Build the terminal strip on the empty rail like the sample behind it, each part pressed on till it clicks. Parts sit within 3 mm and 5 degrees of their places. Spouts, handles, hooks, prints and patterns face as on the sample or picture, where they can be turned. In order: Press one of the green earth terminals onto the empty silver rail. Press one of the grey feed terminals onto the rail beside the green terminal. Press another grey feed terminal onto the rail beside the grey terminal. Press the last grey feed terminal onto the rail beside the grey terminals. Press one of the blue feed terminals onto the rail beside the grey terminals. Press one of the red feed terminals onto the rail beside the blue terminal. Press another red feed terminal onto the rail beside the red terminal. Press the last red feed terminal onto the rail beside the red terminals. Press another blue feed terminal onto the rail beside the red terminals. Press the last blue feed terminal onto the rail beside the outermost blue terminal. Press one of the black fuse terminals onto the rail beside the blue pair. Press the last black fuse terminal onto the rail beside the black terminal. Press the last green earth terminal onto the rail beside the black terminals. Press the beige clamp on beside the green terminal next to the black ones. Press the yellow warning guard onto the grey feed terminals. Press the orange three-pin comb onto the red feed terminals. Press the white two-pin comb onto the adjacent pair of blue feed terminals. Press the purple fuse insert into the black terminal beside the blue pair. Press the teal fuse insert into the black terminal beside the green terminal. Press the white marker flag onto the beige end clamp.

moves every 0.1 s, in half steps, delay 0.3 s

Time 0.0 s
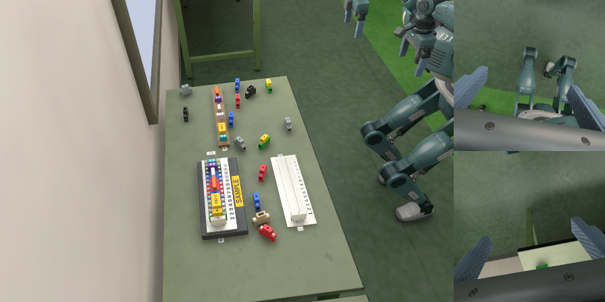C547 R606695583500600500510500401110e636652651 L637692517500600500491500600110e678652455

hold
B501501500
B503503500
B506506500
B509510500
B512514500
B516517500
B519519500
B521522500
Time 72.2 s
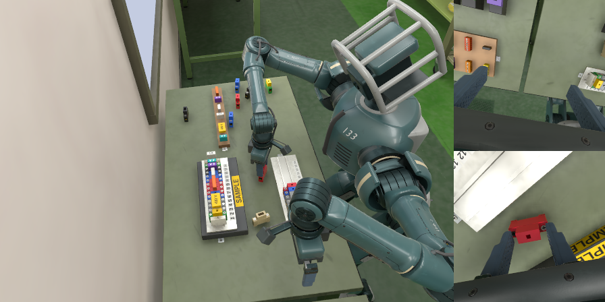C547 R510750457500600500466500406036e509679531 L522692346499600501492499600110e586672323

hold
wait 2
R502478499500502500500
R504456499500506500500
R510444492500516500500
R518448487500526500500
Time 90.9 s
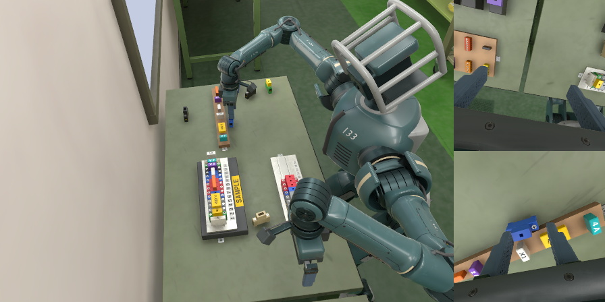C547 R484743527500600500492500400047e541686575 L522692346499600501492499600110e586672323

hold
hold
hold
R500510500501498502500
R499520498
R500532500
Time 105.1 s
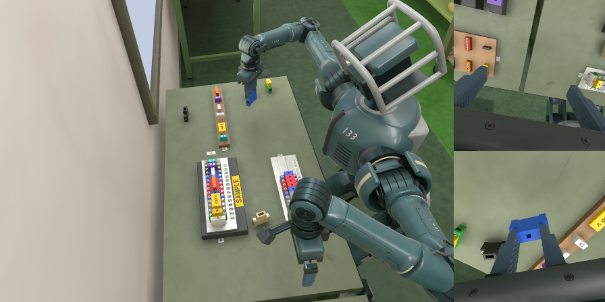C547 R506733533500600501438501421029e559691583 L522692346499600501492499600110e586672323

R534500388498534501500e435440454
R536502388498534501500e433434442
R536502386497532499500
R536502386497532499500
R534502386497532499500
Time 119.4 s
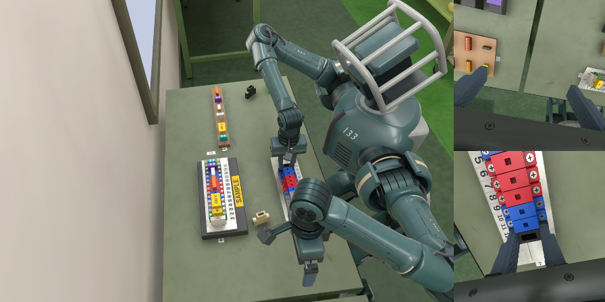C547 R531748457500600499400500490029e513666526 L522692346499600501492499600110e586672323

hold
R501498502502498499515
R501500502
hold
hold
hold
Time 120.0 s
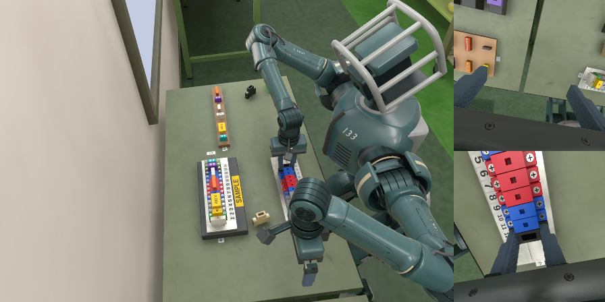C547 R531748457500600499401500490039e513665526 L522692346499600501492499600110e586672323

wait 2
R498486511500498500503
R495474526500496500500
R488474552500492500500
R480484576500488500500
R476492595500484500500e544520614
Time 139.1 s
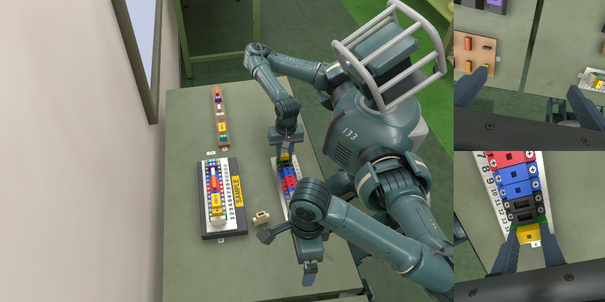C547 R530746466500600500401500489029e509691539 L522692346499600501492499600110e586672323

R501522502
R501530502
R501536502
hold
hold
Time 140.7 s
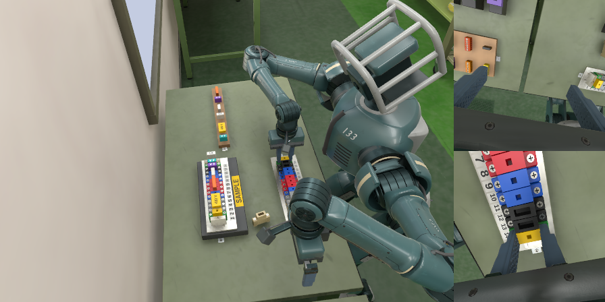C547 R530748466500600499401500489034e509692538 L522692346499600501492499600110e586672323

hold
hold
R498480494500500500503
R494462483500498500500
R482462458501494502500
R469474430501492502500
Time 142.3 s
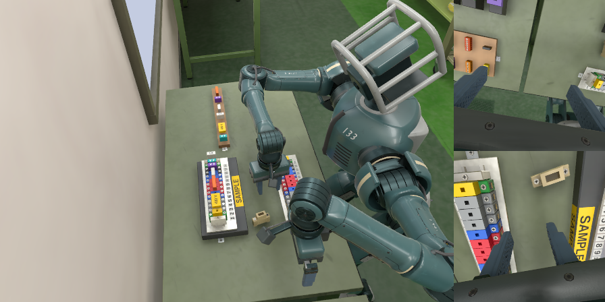C547 R511740423500600500404501472047e505688496 L522692346499600501492499600110e586672323

R482516458
hold
hold
hold
R499508498499498503500
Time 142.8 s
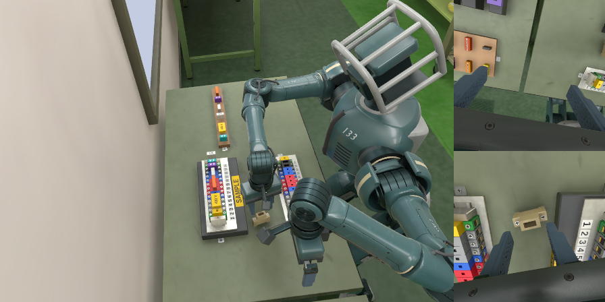C547 R506743411501600501405501468047e507691486 L522692346499600501492499600110e586672323

R501518497499496503500
R502530499500496500500
R500536500
R500524500
R500508500
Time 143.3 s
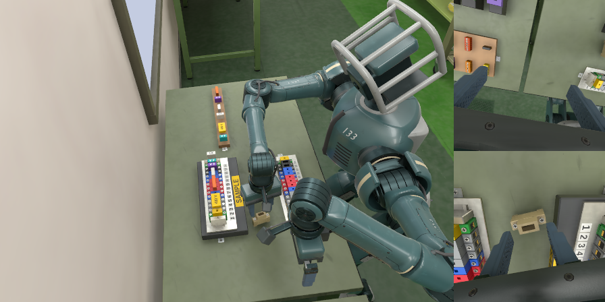C547 R506747411500600500406499466047e507692486 L522692346499600501492499600110e586672323

hold
hold
R500500500500500500472
hold
hold
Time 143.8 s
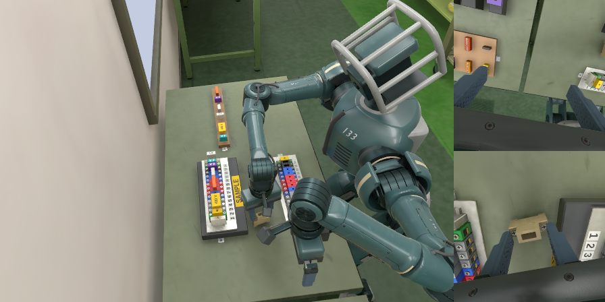C547 R506750411500600500406500466047e507694486 L522692346499600501492499600110e586672323

hold
hold
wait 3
R500482500
R501460504
R506440517500502500500
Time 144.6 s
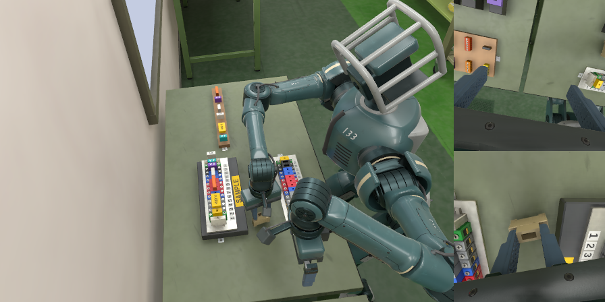C547 R506750411500600500406500466029e507694486 L522692346499600501492499600110e586672323

R514432535500504500500
R521436556500508500500
R529450575499510498500
R531466587499510498500
R535478592501510497500
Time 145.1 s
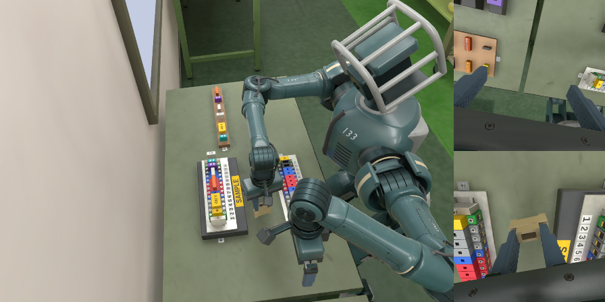C547 R508737416499600500405499467029e506686493 L522692346499600501492499600110e586672323

R536488593502510499500
R536494595502510499500
R537498597501512497500
R536500595501512497500
R536502595500512500500
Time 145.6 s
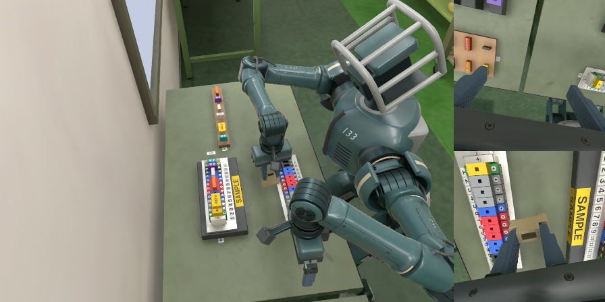C547 R517730439499600499403499476029e505683516 L522692346499600501492499600110e586672323

R536504593500510500500e526502591
R532518584501510497500e528508584
R526532569501508497500
R516536541
R506534517
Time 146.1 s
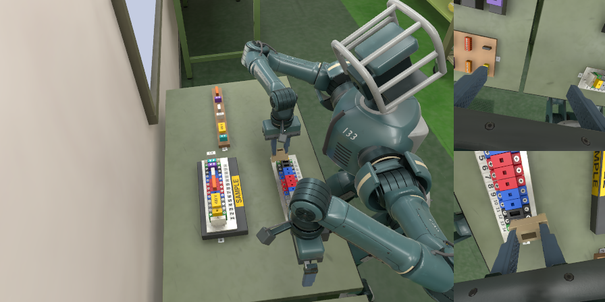C547 R526731464499600499401499486029e511684539 L522692346499600501492499600110e586672323

R501544504
R500552500
R500536500
R500514500
hold
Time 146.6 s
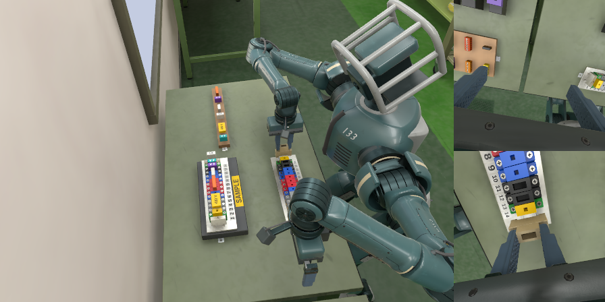C547 R529741472500600499401500489029e512691545 L522692346499600501492499600110e586672323

hold
R500506494
R500510489
R501512491
R499514498
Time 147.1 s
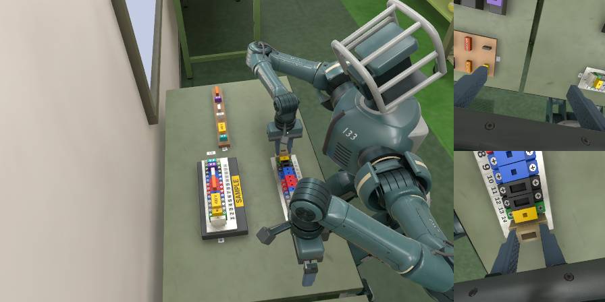C547 R529745471500600499401500489029e512693545 L522692346499600501492499600110e586672323

R500518500
R500522500
R500528500
R500536500
hold
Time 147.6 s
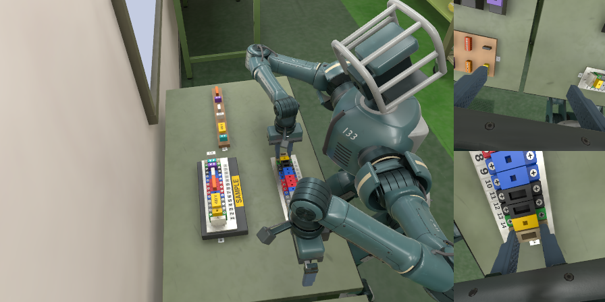C547 R529747470500600499401500489029e511694543 L523692346499600501492499600110e586672323

hold
R501522502
R501510502
R501502502
R501496502
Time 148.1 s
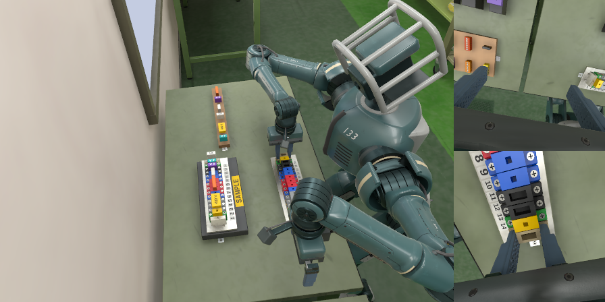C547 R529748470500600499401500489029e511695544 L523692346499600501492499600110e586672323

hold
hold
R500498500502500499515
hold
R498500501
hold
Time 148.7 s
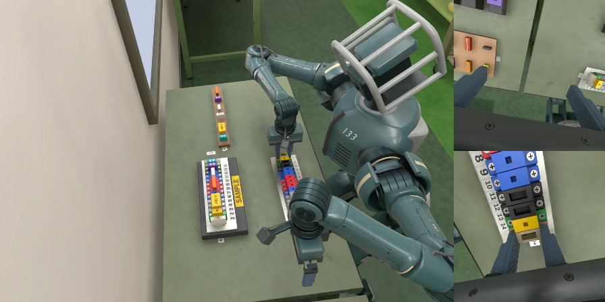C547 R529748470500600499401500489033e511695543 L522692346499600501492499600110e586672323

hold
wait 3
R499482503
R490466508
R471462524
R450470543500502500500e532488556
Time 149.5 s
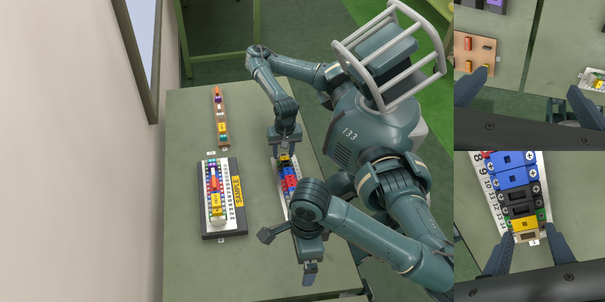C547 R529747470500600499401500489044e511694543 L522692346499600501492499600110e586672323

R434482557
R424492563
R422500566
R422502566
R424502565503500501500
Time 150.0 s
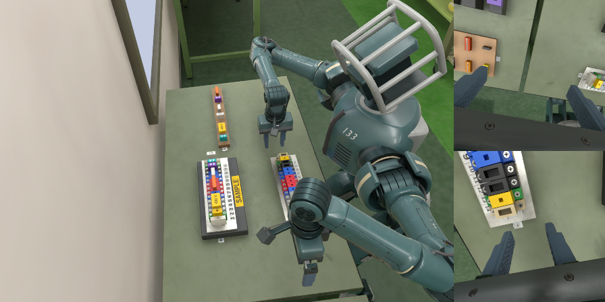C547 R518740480500600499401500490044e519693557 L522692346499600501492499600110e586672323

R422500564
R422502564
R422504566
R424510565
R427512560
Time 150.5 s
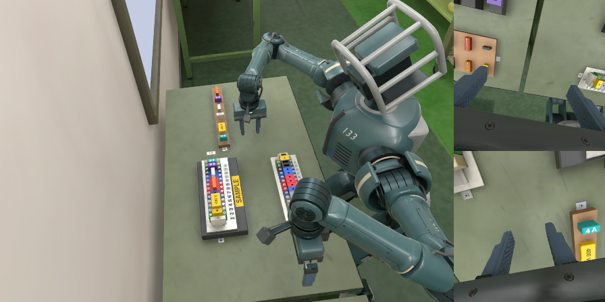C547 R497740497500600500401500490044e527696566 L522692346499600501492499600110e586672323

R444512545
R463514531
R468526527e500504500
R468538527e500504500
R477528517
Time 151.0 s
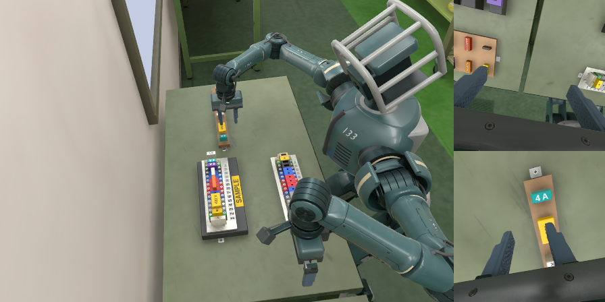C547 R480743512500600499401500490044e529698568 L522692346499600501492499600110e586672323

hold
hold
hold
R500510500
R500520500
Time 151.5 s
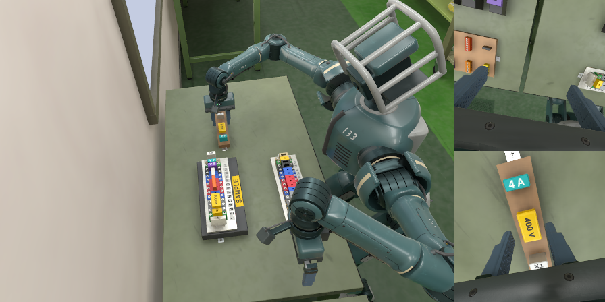C547 R474748516500600500401500490044e529699568 L522692346499600501492499600110e586672323

R500528500
R500528500
R500520500
hold
hold
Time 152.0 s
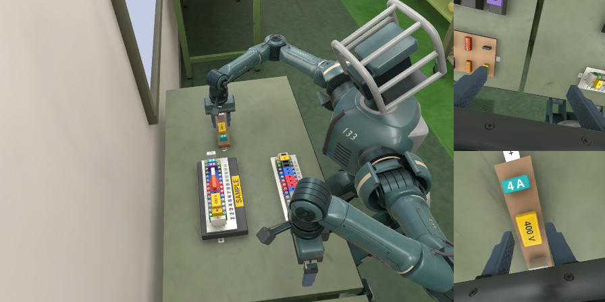C547 R474753516500600500401500490044e529700568 L522692346499600501492499600110e586672323

hold
R499500498502502499472
hold
R500500500500500500500
hold
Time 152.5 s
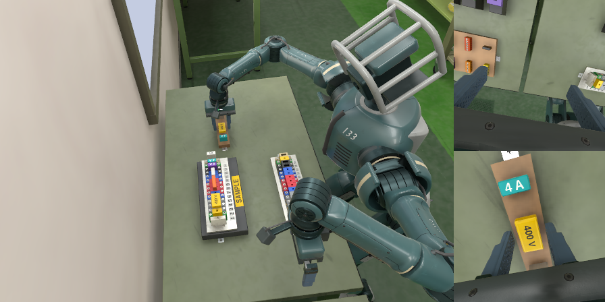C547 R474754516500600500400500490039e529701568 L522692346499600501492499600110e586672323

hold
hold
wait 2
R500478500
R502456495
R514438480
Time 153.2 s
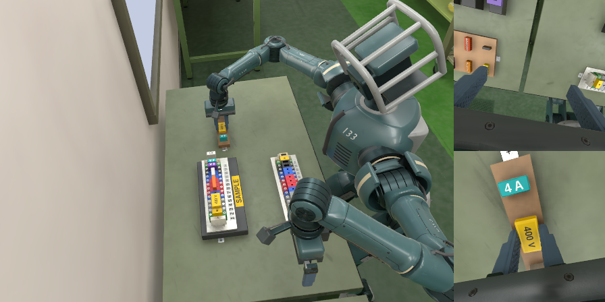C547 R474754516500600500400500490026e529701568 L522692346499600501492499600110e586672323

R526434460
R540440436
R552456418
R558472410
R561484406e469482465
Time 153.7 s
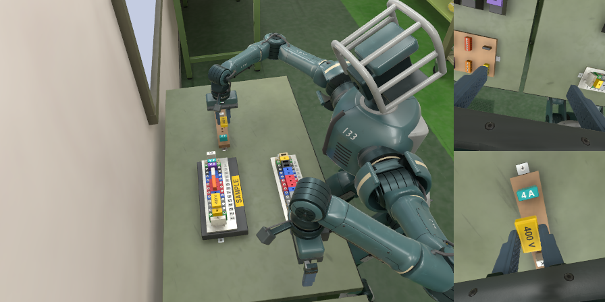C547 R479740508500600500400500490026e527696565 L522692346499600501492499600110e586672323

R561490406
R561496406
R562498404497500499500
R562500404
R561500406
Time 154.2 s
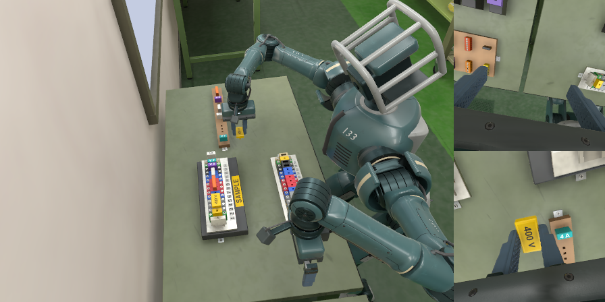C547 R495735484500600501400500490026e518692554 L522692346499600501492499600110e586672323

R561500406e465484419
R561500406e469480413
R562500404
R562500406
R561502406
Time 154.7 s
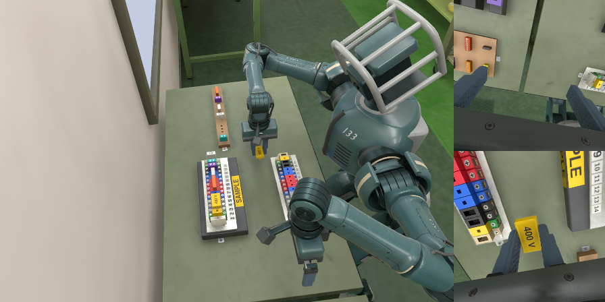C547 R513735456500600500400500490026e508688533 L522692346499600501492499600110e586672323

R561504406
R558504410
R543504434
R527504460
R522510464
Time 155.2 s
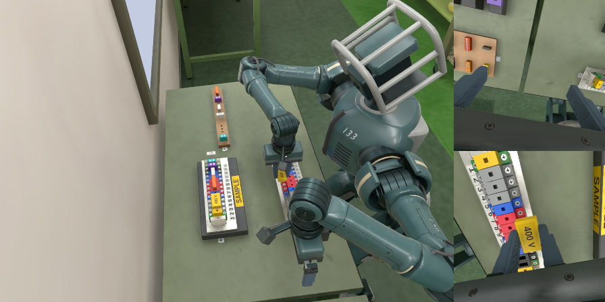C547 R527736434500600500400500490026e504685505 L522692346499600501492499600110e586672323

R525516458
R519512471498498501500
hold
R500500500
hold
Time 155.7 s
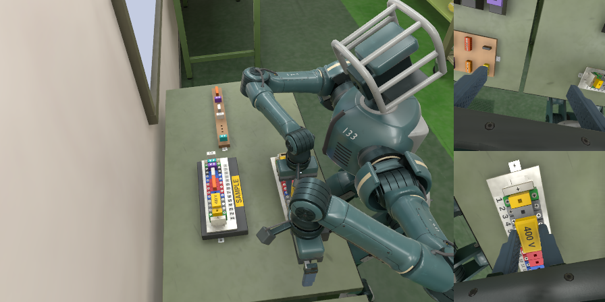C547 R534739423500600500401500490026e506685493 L522692346499600501492499600110e586672323

R500502500
R499508498
R500514496
R501514497
R500512500
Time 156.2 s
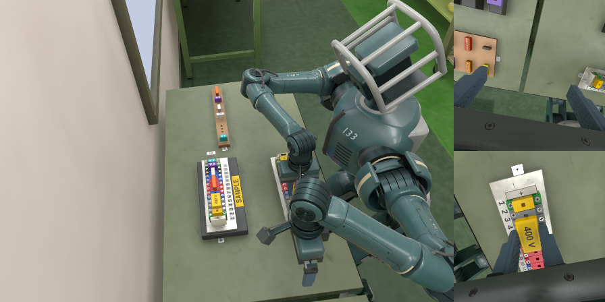C547 R534739423500600499401500490026e506686494 L522692346499600501492499600110e586672323

R500514500
R500518500
R499524498
R499524498
R499528498
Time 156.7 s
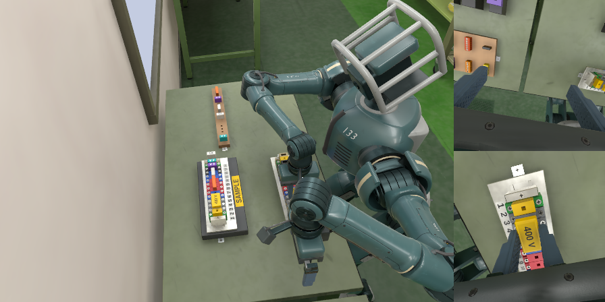C547 R534743423500600499401500490026e506688493 L522692346499600501492499600110e586672323

R499536498
R499536498
R499534498
R499524498
R500512500
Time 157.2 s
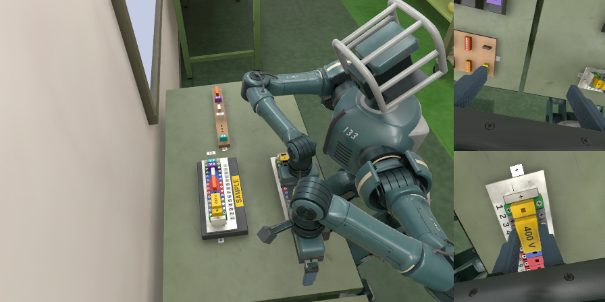C547 R534744423500600499401500490026e506688493 L523692347499600500492499600110e586672323

R499504498
R499498498
hold
R499496498
hold
hold
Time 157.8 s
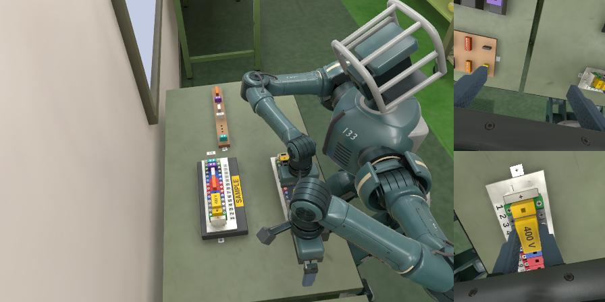C547 R534744423500600499401500490026e506688493 L522692346499600501492499600110e586672323

R499498498502500499516
R499500498
hold
hold
hold
hold
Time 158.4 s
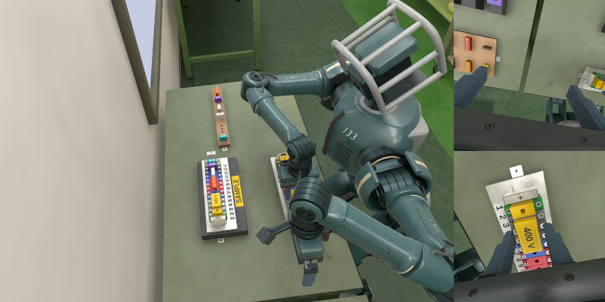C547 R534744423500600499400500490042e506688493 L522692346499600501492499600110e586672323

hold
hold
hold
R501500502
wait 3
R495486510500500500487
R488474526
R476472550
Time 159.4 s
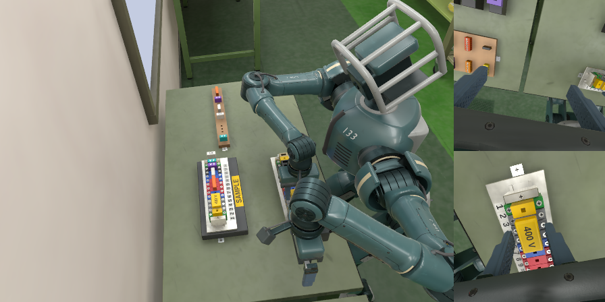C547 R534744423500600500401500490042e506688493 L522692346499600501492499600110e586672323

R466480573
R460486592
R457492600
R456496603
R456498603
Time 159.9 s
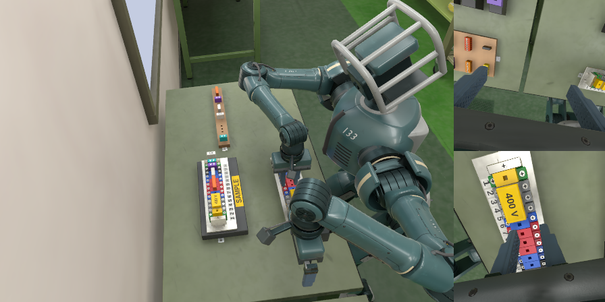C547 R528738438500600499401500490029e504686510 L522692346499600501492499600110e586672323

R455498601
R456498603502500499500e537508608
R456500603e544510605
R456500603e551514600
R455500601e555512588
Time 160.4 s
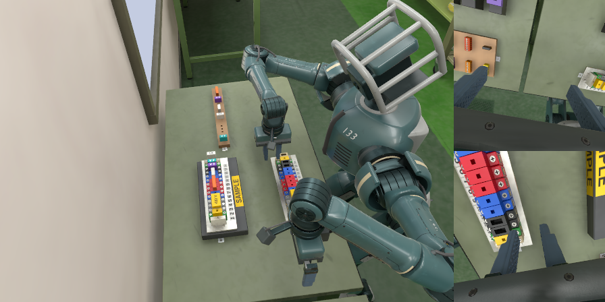C547 R516738465500600499401500490029e510689540 L522692346499600501492499600110e586672323

R456500603
R456500603
R456500603
R454500603
R455500601
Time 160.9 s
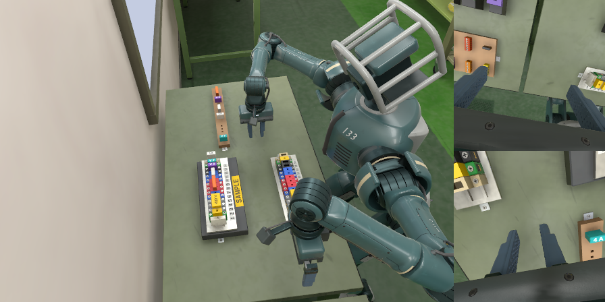C547 R504738492500600499401500490029e526693564 L522692346499600501492499600110e586672323

R456500603
R455500601502500499500
R456500603
R456500603
R456500603
